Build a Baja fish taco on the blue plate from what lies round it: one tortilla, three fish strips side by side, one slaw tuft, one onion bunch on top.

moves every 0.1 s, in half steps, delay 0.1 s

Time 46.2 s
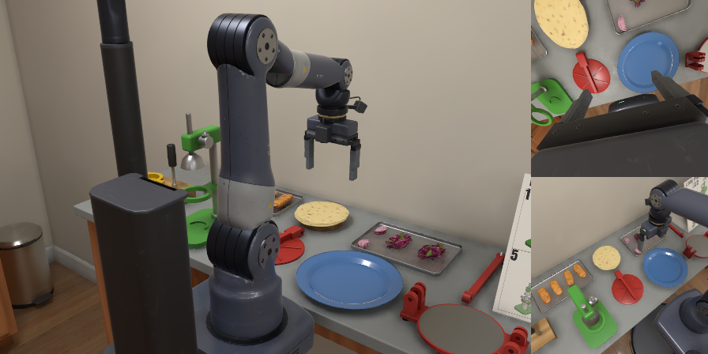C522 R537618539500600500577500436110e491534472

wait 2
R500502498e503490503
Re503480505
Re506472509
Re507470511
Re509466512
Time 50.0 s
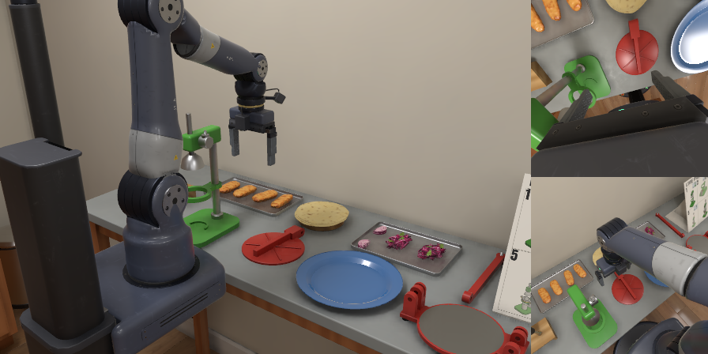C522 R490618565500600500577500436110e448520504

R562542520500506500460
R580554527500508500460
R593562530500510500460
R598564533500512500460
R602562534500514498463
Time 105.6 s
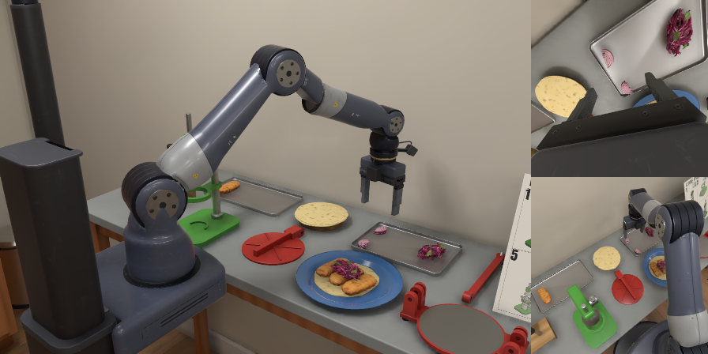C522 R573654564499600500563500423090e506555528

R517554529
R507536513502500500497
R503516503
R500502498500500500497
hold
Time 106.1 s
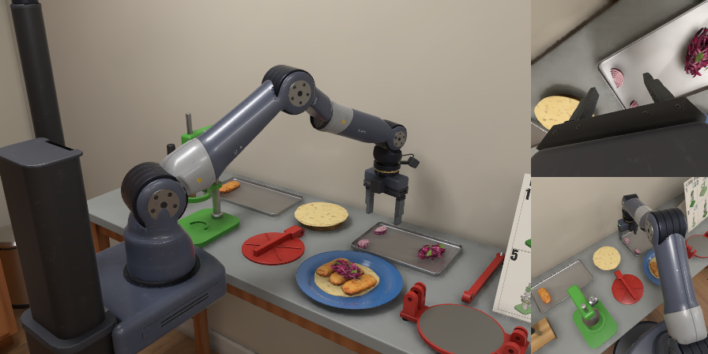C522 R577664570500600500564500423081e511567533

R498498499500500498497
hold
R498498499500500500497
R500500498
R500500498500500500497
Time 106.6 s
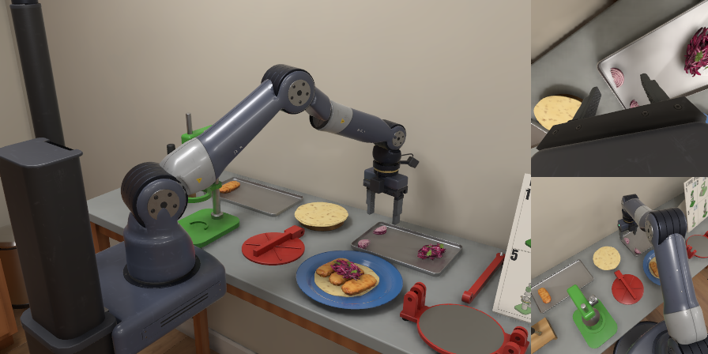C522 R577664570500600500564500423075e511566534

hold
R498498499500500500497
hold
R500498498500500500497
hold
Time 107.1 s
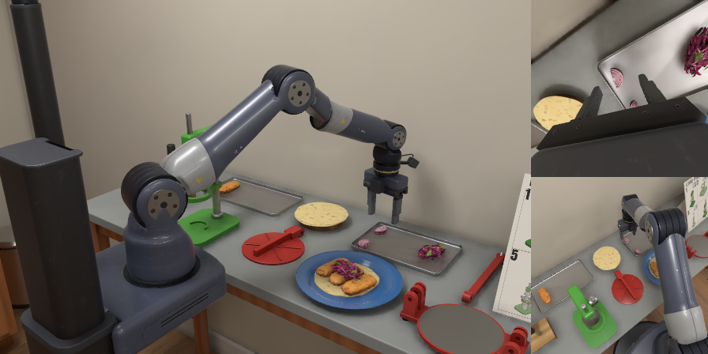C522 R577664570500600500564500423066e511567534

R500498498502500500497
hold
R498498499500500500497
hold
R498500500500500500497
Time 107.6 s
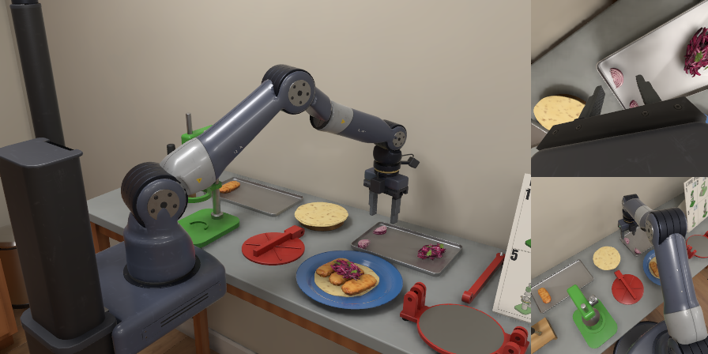C522 R577664570500600500564500423060e511566533

hold
R500498498500500500497
hold
R500498498500500500497
R498498499
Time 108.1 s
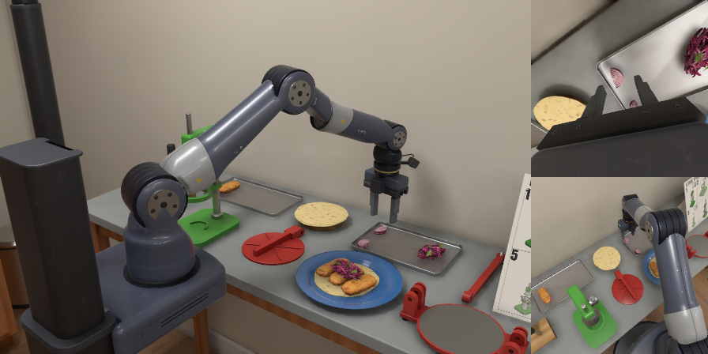C522 R577664570500600500564500423051e511567533

R498498499500500500497
hold
R498498499500500500497
hold
R500498500500500500497
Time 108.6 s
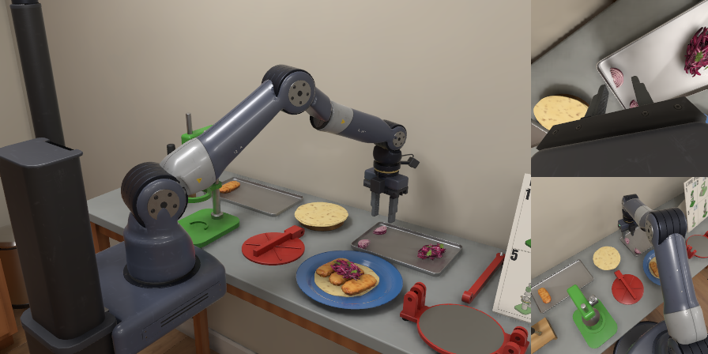C522 R577664570500600500564500423045e511567533

hold
R498500499500500500497
hold
R500500498502500500496
R500504500500502500500
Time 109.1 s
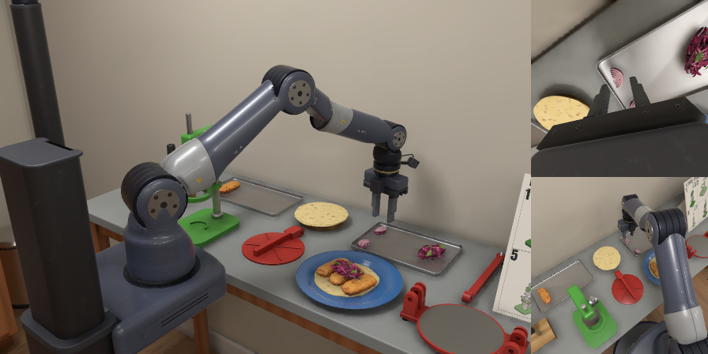C522 R577664570500600500564500423035e511567534

R500508500
R500510500500502498500
R502508500501504498500
R500508500
R500510500
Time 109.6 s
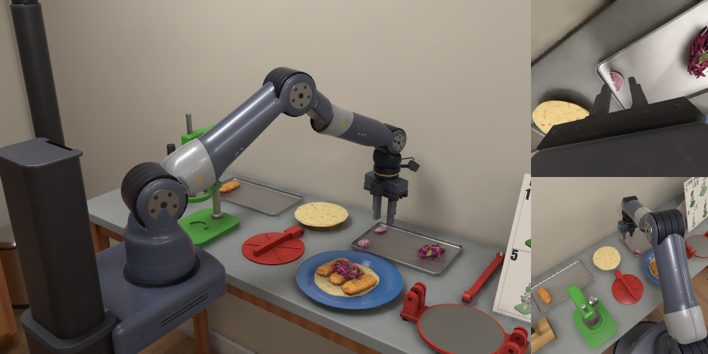C522 R577667571500600500562500422035e512568534

R500510498
R500510498
R498510499
R498510499
R498510499
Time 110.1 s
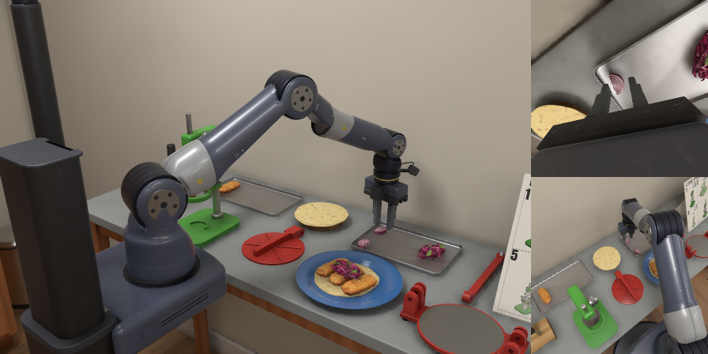C522 R577670571500600500562500422035e513570534

R500510498
R500510500
R500510500
R498510499
R498510499
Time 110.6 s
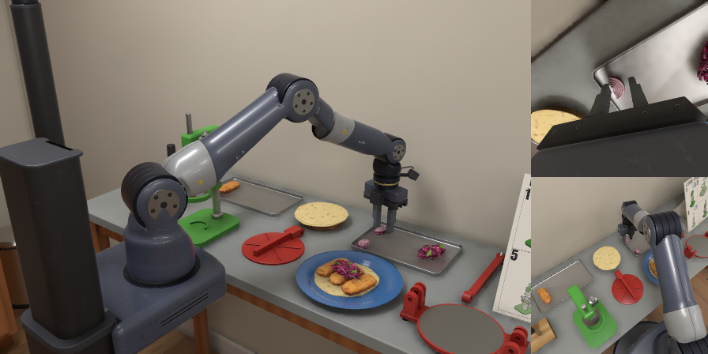C522 R577673571500600500562500422035e513572535

R498508499
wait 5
R500498498
hold
R500498498
hold
hold
R500498498500500500497
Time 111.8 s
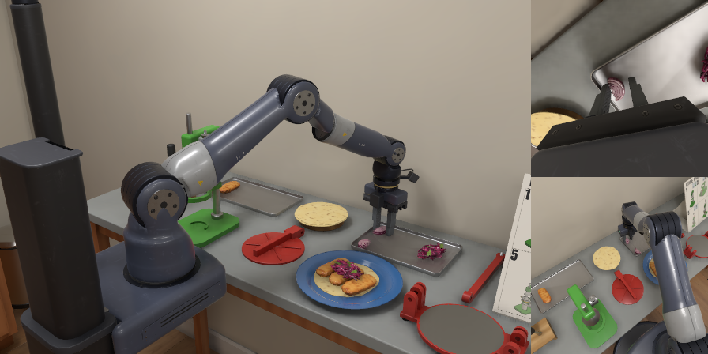C522 R577674570500600500562500422035e514572535

R500498498500500500508
R498498499500500500497
hold
R498498500500500500497
hold
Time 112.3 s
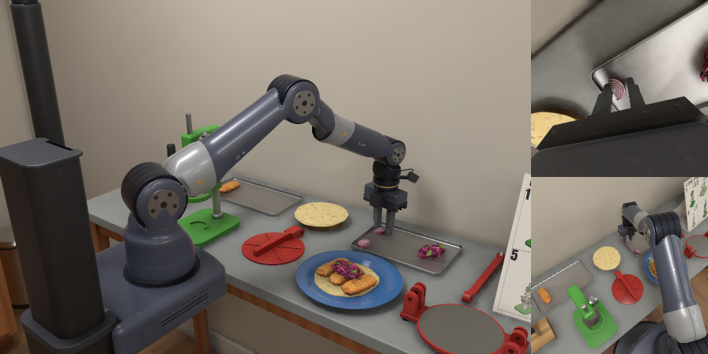C522 R577674570500600500562500422026e514572535

R500498498500500500497
hold
R500498498500500500497
hold
hold
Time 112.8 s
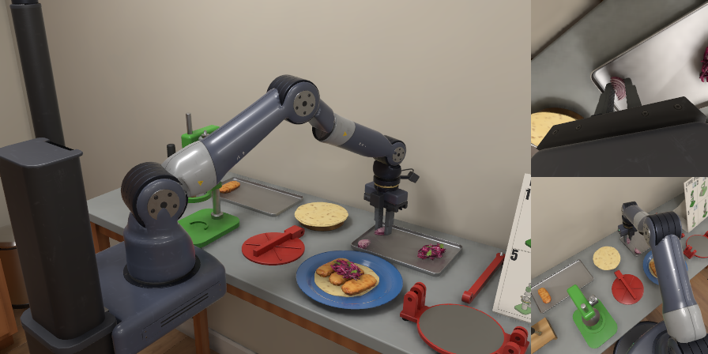C522 R577674570500600500562500422021e514573535

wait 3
R498486499
R498468499
R497444495
R493424487
R483410469
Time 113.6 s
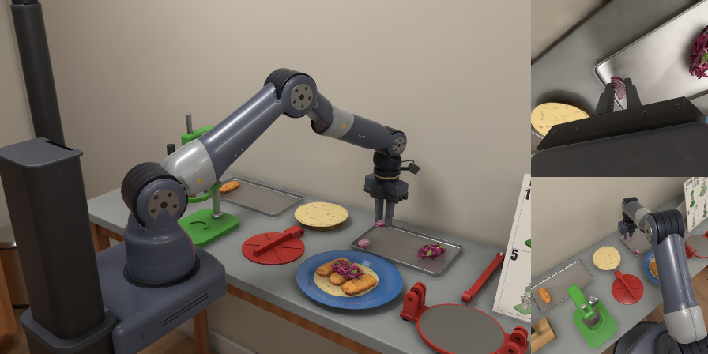C522 R577666570500600500562500422021e512569534

R472412449
R458436426
R447464406
R441484397
R438492391
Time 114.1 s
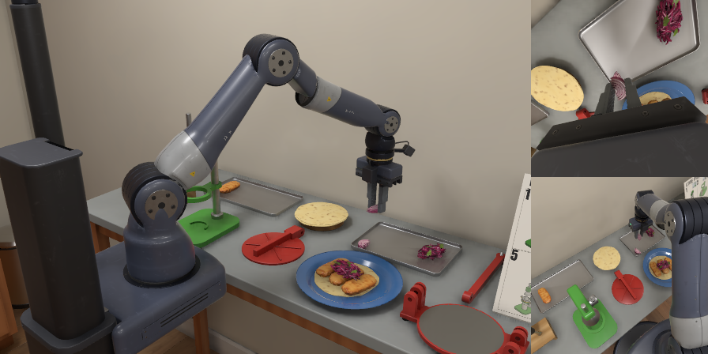C522 R567649551500600500562500422021e502549523

R438492393
R440488393
R441492395
R445504404
R456532424
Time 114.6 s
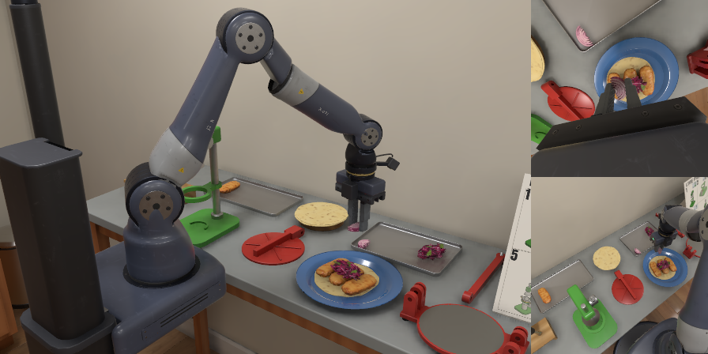C522 R551648523501600500562500422021e490535508

R471558447
R485564471
R493554487
R497536497
R498522499
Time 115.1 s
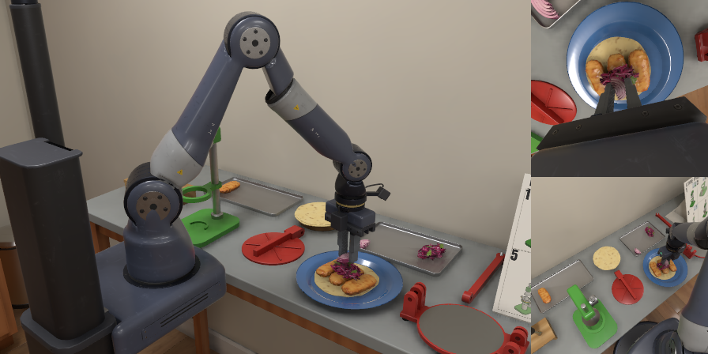C522 R545662513500600500562500422021e493536504

R498512500
hold
R500498500
hold
R500498498500500500514
hold
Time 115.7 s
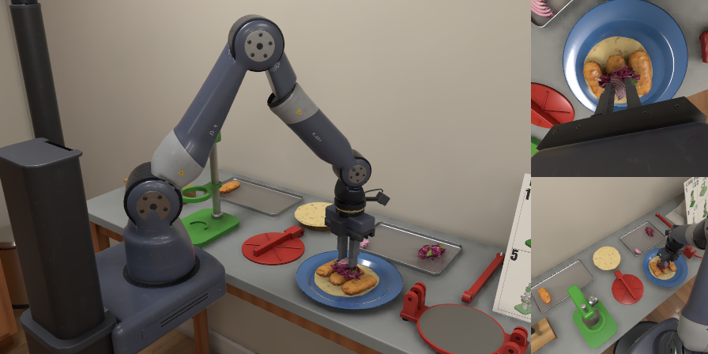C522 R545664513500600500562500422022e495538504

hold
hold
R498496500
R498482500
R498462500
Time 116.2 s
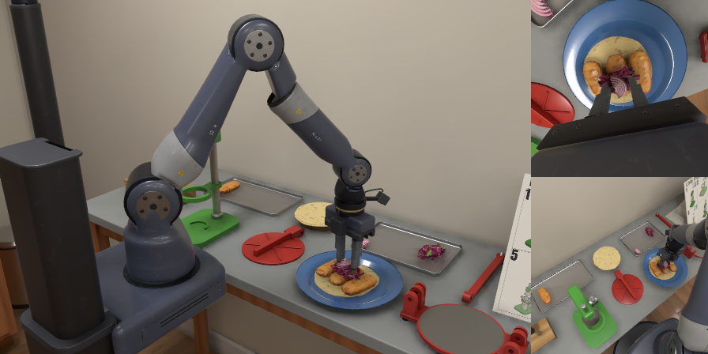C522 R545663513500600500562500422035e495537504

R493438497
R483420496500500500540
R459416493500500500540
R440418489500500500540
R433426487500500500540
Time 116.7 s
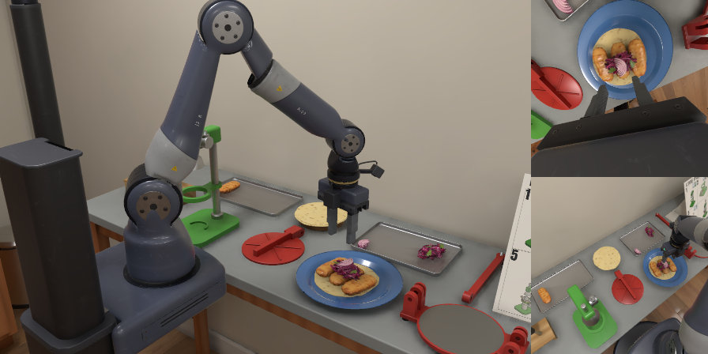C522 R539645512501600500562500422051e481529502

R435438486500500502540
R448454489500500502540
R466468494500500502537
R483484496
hold
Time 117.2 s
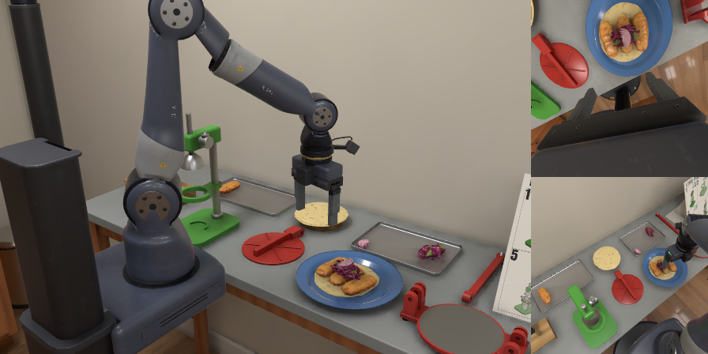C522 R525631509500600500562500422096e460522498

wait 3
R500500500
hold
R500502502
hold
R500500500
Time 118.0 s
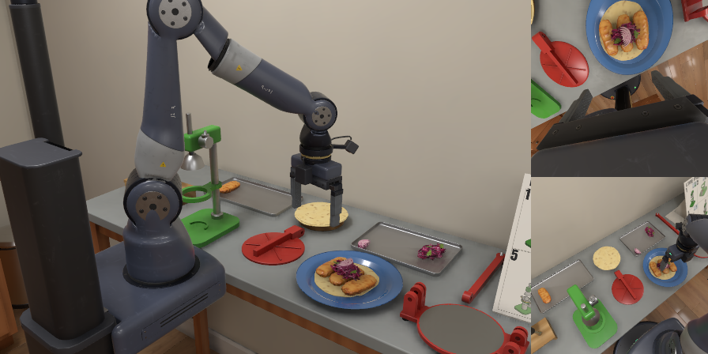C522 R525631509500600500562500422110e460521498

hold
hold
hold
hold
hold
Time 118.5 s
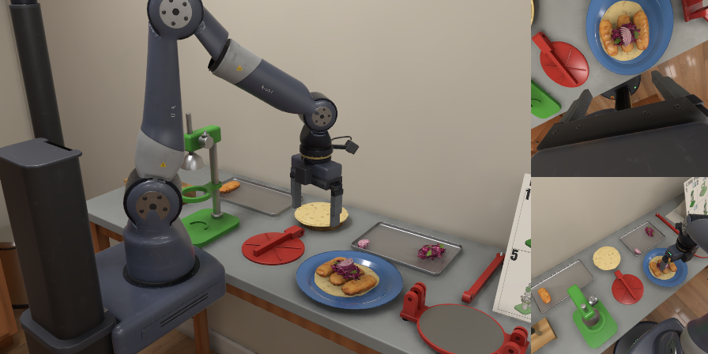C522 R525632509500600500562500422110e460521498

hold
hold
hold
hold
hold
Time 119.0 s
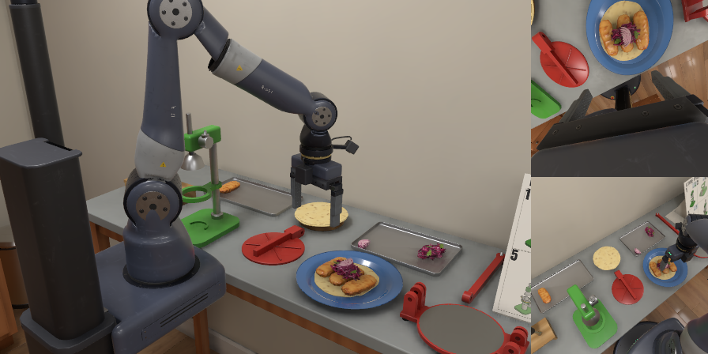C522 R525632509500600500562500422110e460521498

done
